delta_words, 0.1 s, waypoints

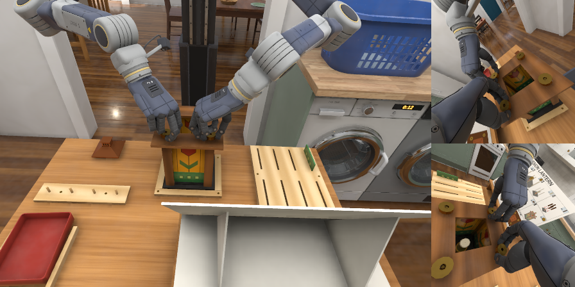R -100 390 471, 0 100 0, 76 0 -65, 18, tips 17 30 124, 24 63 125, 6 64 125, -9 40 61, -21 39 55. L 11 390 470, 1 100 0, 100 -1 -1, 19, tips 14 -31 124, 24 -64 125, 5 -64 124, -10 -40 60, -21 -40 55. Base. Camera 577, 4 67 74, 100 -6 0

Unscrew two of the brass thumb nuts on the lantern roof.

R near 1 ccw 21 close 14t500518494i499491497m500491497r500500498l500500499 L left 1 ccw 21 close 14t503481494i499509497m500509496r500500497l500500498 B501501500
